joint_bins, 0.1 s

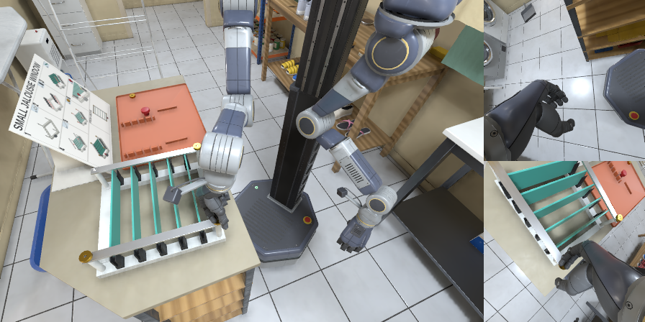R joints -38 49 5 62 -12 -116 133, 493 61 999, 12 45 -88, -20 -86 -47, 25, tips 15 25 125, 24 65 125, 6 66 125, -10 40 66, -21 39 60. L joints 87 -20 -9 85 10 -63 -82, 149 349 706, -42 0 -91, -91 0 42, 38, tips 15 -20 124, 21 -73 125, 4 -74 125, -12 -74 122, -28 -76 110. Torso joints 704. Base. Camera 678 265 1547, -51 -39 -77, -62 79 1

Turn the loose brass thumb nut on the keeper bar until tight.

128 128 128 128 128 128 128 100 128 128 128 128 128 128 128 129 129 128 128 128 128 128 128 128 128 128 128 128 128 128 102 128 128 128 128 128 128 128 128 128 128 128 128 128 128 128 128 128 128 128
